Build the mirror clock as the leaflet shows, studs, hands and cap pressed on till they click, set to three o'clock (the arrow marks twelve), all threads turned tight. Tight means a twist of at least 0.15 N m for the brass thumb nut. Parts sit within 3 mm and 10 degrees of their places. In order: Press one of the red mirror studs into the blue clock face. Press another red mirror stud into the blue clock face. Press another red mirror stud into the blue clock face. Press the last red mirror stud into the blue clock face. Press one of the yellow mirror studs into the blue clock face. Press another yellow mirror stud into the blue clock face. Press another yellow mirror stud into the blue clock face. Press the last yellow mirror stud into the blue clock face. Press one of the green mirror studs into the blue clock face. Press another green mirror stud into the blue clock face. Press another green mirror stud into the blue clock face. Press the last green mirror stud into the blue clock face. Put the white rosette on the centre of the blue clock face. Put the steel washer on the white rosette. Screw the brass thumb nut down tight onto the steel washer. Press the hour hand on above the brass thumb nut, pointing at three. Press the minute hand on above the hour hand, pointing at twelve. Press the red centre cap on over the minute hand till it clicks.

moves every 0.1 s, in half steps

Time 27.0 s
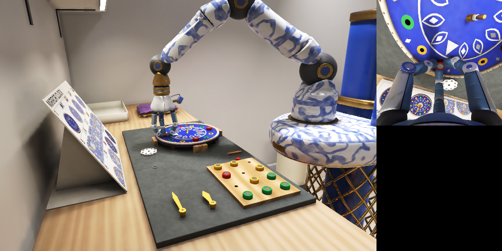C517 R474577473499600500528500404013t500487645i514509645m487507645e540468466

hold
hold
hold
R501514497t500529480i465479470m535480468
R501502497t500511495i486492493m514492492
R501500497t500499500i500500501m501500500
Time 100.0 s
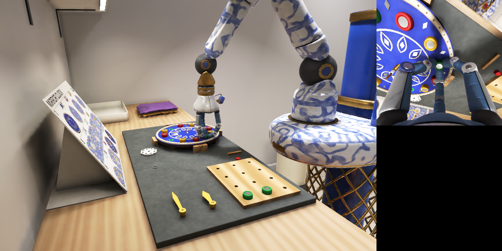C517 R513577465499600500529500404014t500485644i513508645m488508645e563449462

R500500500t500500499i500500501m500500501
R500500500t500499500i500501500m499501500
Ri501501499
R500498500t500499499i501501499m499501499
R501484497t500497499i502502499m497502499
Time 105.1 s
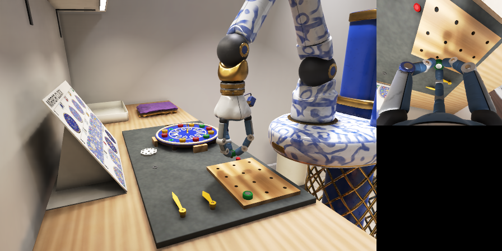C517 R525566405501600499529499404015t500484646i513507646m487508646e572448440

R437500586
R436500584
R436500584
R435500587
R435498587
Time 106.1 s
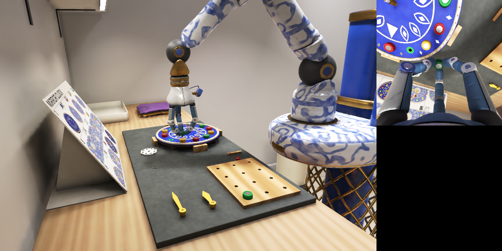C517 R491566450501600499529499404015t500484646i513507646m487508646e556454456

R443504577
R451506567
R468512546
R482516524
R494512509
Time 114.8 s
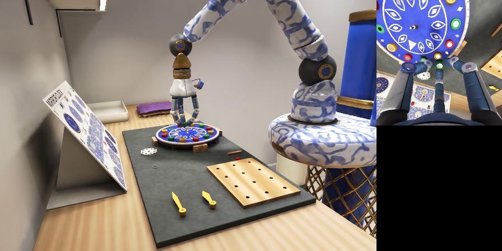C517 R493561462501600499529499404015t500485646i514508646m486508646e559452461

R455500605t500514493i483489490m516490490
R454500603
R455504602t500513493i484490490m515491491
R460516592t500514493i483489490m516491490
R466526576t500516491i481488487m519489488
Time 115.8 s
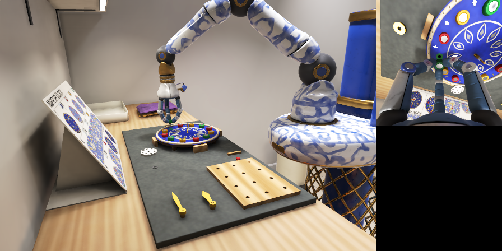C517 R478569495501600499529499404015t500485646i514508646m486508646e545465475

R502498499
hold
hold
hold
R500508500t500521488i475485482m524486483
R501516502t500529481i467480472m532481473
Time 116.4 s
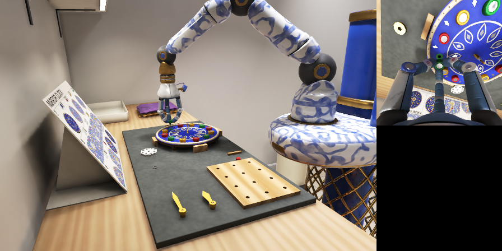C517 R478569495500600500529500404015t500485646i514508646m486508646e545465475

R501520502i466479471m533481472
R501520502
R501518502
R500516500
R500516500
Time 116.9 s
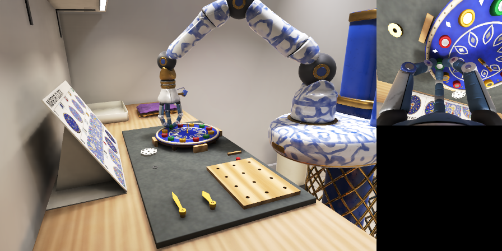C517 R478574496500600500529500404014t500486646i513508646m487508645e543467476

R500516500
R500518500
R500520500t500530480i465479469m534479469
R500524500t500533476i461477462m537477463
R500528500t500536472i458476456m540476458
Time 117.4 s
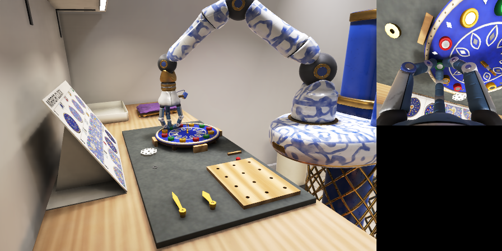C517 R478576496499600500529500404014t500486645i513508645m487508645e542468476

Rt500537470i457475454m541475455
hold
Rt500536471
hold
R499524498t500529480i465479469m535479469
R499514498t500511495i486491493m514492493
R501502497t500499500i500500501m500500501
R500500500t500499500i500501500m499500500
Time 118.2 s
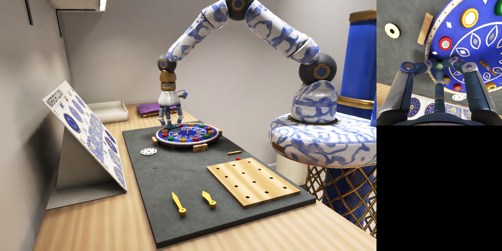C517 R478576496500600500529500404016t500485646i514508646m486509646e542468476

R500502500t500499499i500501499m499501499
R500500500t500499499i501501499m499501499
R500496500t500495500i504503500m496503500
R500482500t500493501i506503501m494503501
R498464497m495502501
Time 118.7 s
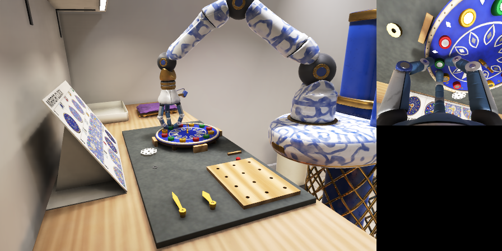C517 R478574495500600500529500404029t500478646i519512646m481512646e543467476

R496448486
R492442474
R489456466t500499500
R490478468
R494494480
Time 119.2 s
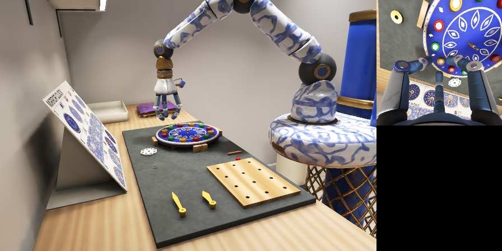C517 R476563489500600500529500404033t500476646i521512646m479512646e546463472

R497498492
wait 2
Rt500499501
Rt500491503i507504503m493504503
Rt500473506i523513506m477513506
Rt500458503i539523503m460523503
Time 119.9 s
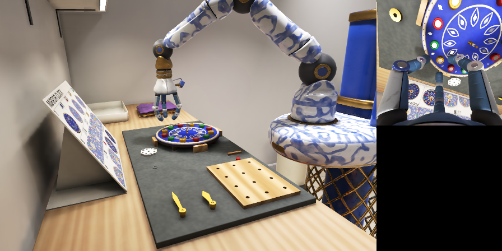C517 R476563488500600500529500404050t500466650i528516650m472516649e546463472

Rt500454497i542524497m458524497
Rt500467494i530517494m470517494
Ri516509495
Rt500494498
hold
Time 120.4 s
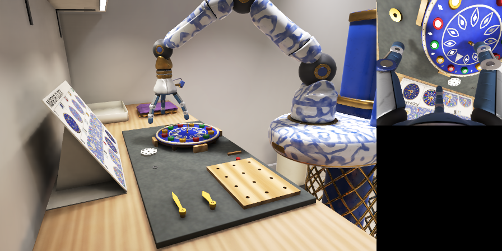C517 R476563488500600500529500404142t500418646i570540647m430540647e546463472

Rm499501500
R500498500t500510500i496498500m504498500
R499494496t500514500i491495500m510494500
R498492489t500512500i490494500m511494500
R494494480t500508500i490494500m510494500
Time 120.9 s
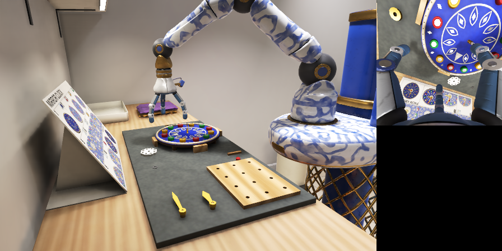C517 R476562487500600500529500404126t500431647i563536647m438536647e546463472

R490496471t500505500i490494500m510494500
R486498461t500505500i490494500m510494500
R485500452t500505500i490495500m510494500
R483500446t500506500i490495500m510494500
R482498440t500507500i490494500m510494500
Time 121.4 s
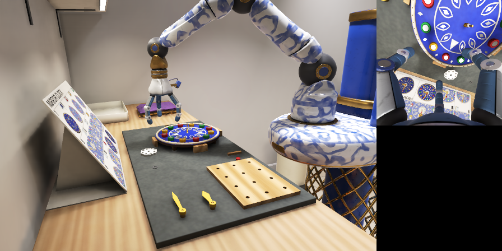C517 R472562477500600500529500404098t500439647i548528647m453527647e545464467

R482500440t500508500i490494500m510494499
R480502441t500508500i490494496m510494495
R480502441500500500500t500509500i494497498m504498499
R482506440t500508500i496497496m504498496e487516466
R483512442t500510497i498499497
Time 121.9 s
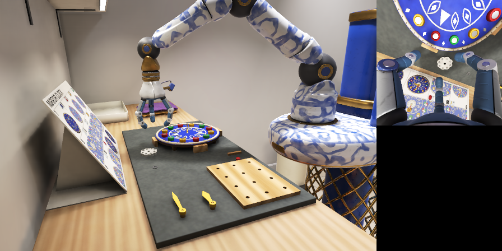C517 R467563461500600500528500404072t500452647i536521644m464521644e541467459

R482520447t500503499i496497498m505497498
R484532455t500515497i481489491m519489492
R487542463t500504496i500500499m500500499
R492544474t500512497i490495497m509495497
R497542485t500497498i510506503m490506503
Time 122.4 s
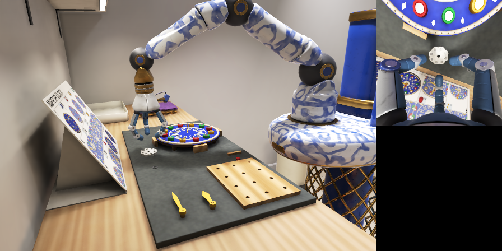C517 R463571450500600500529500404050t500464642i527516640m473516639e536474454

R499536496
R499528498
R500520500t500497500
R500514500
hold
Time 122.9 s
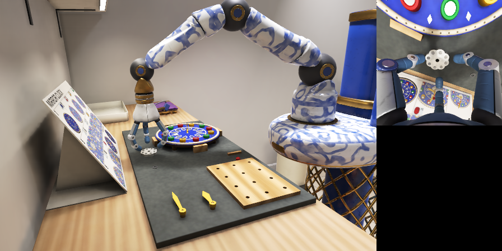C517 R463578449500600500529500404063t500461642i534520641m466520641e534477453

hold
hold
hold
R499508503
R498518504
R496522505
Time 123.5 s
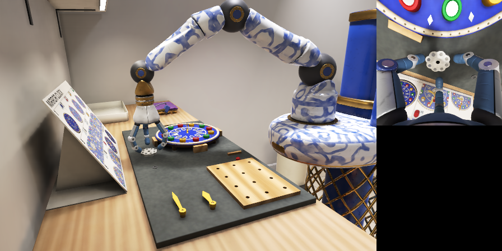C517 R463580450500600500529500404063t500460642i534520641m466520641e534479454

R497522502
R500516500
R500510500t500502497i498499497m502499497
R500506500t500503498i497498499m502498499
R500506500t500505499i494496499m506497499
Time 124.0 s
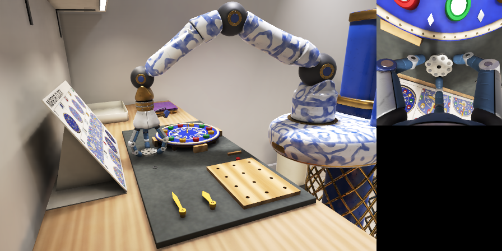C517 R462584450500600500529500404059t500462640i532519639m468519640e532481454

R500506500t500502497i498499496m502499496
Rt500502500i499499499m501499499
R502506499t500503500i496498498m504498498
Ri495497500m505497500
Rt500504499i494497497m506497497
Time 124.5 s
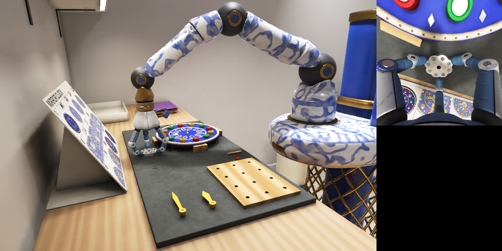C517 R462585450500600501529501404053t500464639i530517638m470517638e532481454

R501506497t500505498
hold
Rt500504499
hold
R500502500
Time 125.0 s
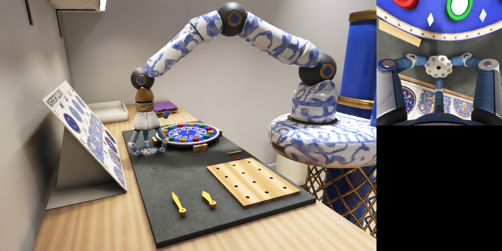C517 R462585450500600501529501404053t500465638i529517637m471517637e532481453

R500490500
R502474499
R505448504
R512428511
R532424529500502500500
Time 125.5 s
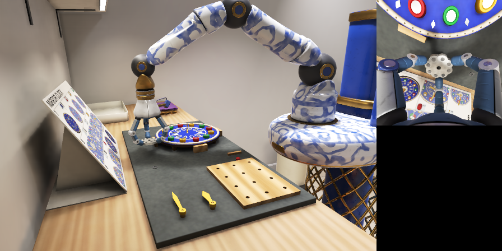C517 R464573451500600500528500404052t500465639i529517637m471517637e536475455

R551434548500506500500i495497499
R567456564499508498500
R576480570501506497500
R579494575501506497500
R581498574502506499500e548458521
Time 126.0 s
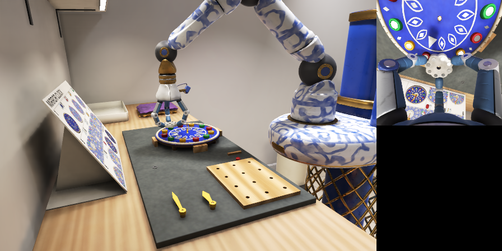C517 R483566469500600500523500403053t500465639i530517637m471517637e549459462

R574500568502508499500
R563502559502508499500
R544504545499506498500
R529504529499506498500
R513504513
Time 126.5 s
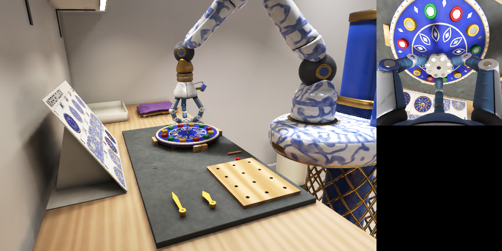C517 R496566480500600500517500401053t500465639i530517637m471517637e557453467

hold
R502500499502500499500
hold
hold
hold
R500502500t500504498i495498498m504497499
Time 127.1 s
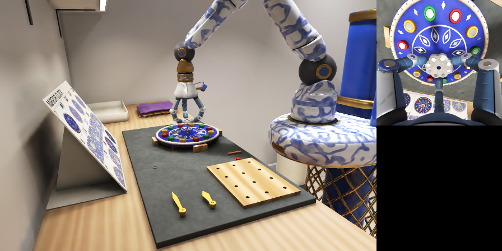C517 R496567480500600500516500401052t500465639i530517637m471517637e558453466

R500506500
R500508500500502500500
R500506500
R499506498
R500508500
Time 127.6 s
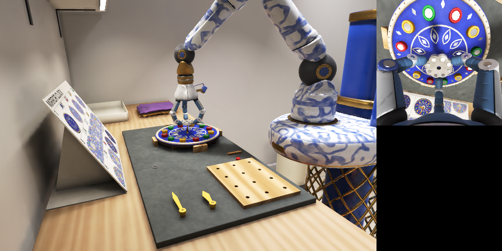C517 R496568480500600500516500401052t500465638i529517637m470517637e557453466

R500510500
R500510500
R500510500
R500510500
R500510500
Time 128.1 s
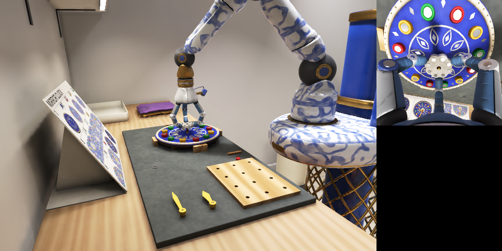C517 R496571480500600500516500401052t500465638i529517637m470517637e555454467

R500510500
R500510500
R500510500
R500512500
R500512500
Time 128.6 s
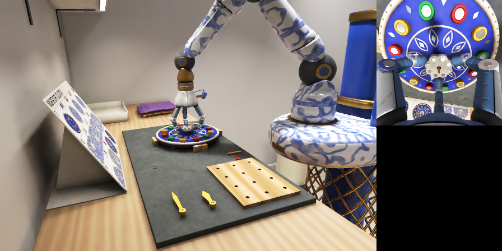C517 R496574480501600500516500401052t500465638i529517637m470517637e553456467

R500510500
R500510500m505498499
R500510500
R500510500
R500510500
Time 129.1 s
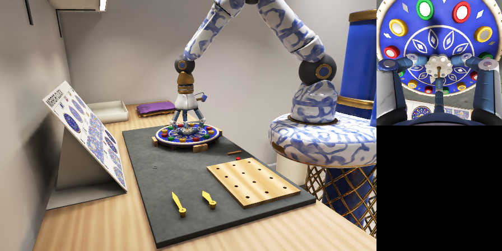C517 R496577480500600500516500401052t500466638i529517637m470517638e552457467

R500512500
hold
R500500500
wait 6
Rt500502499i498498499m503499499
Rt500499500i500500501m500500501
Rt500499501i501501501m499501501
Rt500498503i501501503m498501503
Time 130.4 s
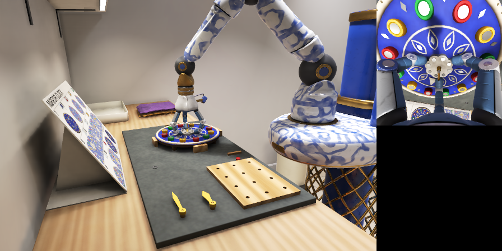C517 R496578480500600500516500401054t500464638i530518638m470517638e551457467

Rt500500502
hold
Rm498501502
Rt500498501i501501502
Rt500497501
R500504500t500497501i502501501
R500502500m497501502
R500500500t500498500
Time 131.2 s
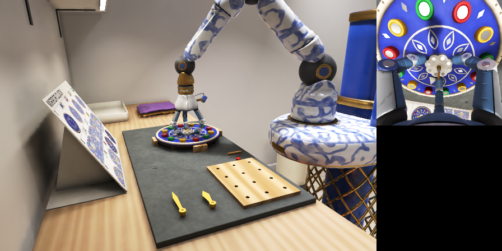C517 R496578480500600500516500401056t500463640i531518640m469518641e552457467

R500496500t500499500
R500494500t500501499i502501500m496502501
R500486500t500505495i497498493m503499493
R500474500t500512493i491495492m509495491
R497462488t500510494i491494493m510495492
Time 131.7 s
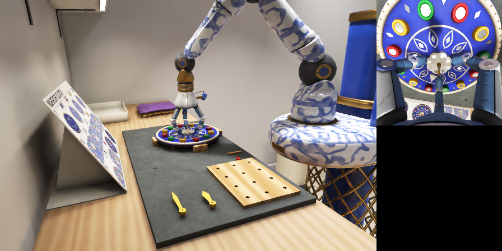C517 R496574480500600500516500401050t500467636i529517636m471517637e553456467

R488454467i491495497m509495496
R477462441
R467476419t500501499i495497499m505497499
R462490407t500502500i496497500m505497500
R461498403t500503500i496498500
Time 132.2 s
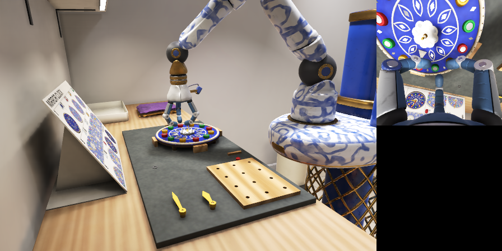C517 R489566464500600501516501401031t500474633i519511632m481511633e554455460

R461500403498500501500t500504500
R460500401t500502499i499500499m501500499
R463500402t500504499i497498498m503498498
R463502402t500502500i500500501m501500500
R461510406t500501500i499499500m501499500
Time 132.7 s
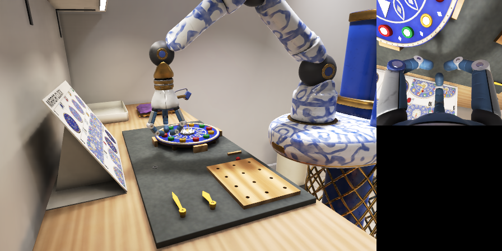C517 R479567438500600501515501401022t500479632i515509632m484509632e548462449

R463524409498500501500t500502499i497498499m504498499
R470544426t500501500i499499500m501499500
R481560450t500501501i501501501m499501501
R491558475
R497544492498500501500m498501501
